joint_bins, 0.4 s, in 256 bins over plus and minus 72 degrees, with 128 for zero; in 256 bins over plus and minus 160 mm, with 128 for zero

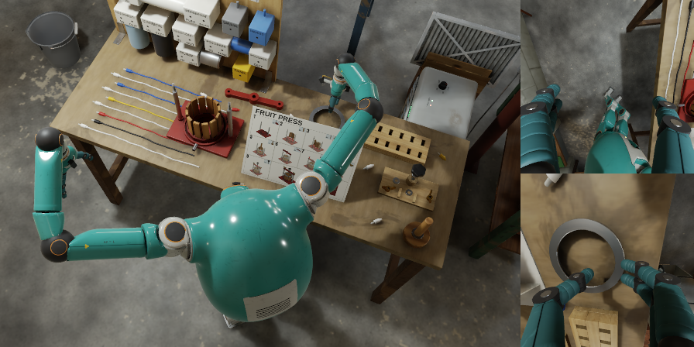R joints 109 85 -120 66 -54 77 -148, 466 -536 64, -13 11 -99, 75 -64 -17, 38, tips 0 -28 145, 12 27 147, -12 27 147. L joints 110 108 -67 98 -68 113 -30, 361 469 315, 1 0 -100, 64 -77 1, 126, tips 0 75 145, 12 -74 147, -12 -74 147. Torso joints 457. Base. Camera -490 189 1771, 40 -18 -90, -35 -94 3

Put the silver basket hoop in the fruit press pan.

117 120 131 116 133 124 121 77 128 128 128 128 128 128 128 128 128 128 128 128 128 128 128 128 255 128 128 128 128 128 128 128 128 128 128 128 128 128
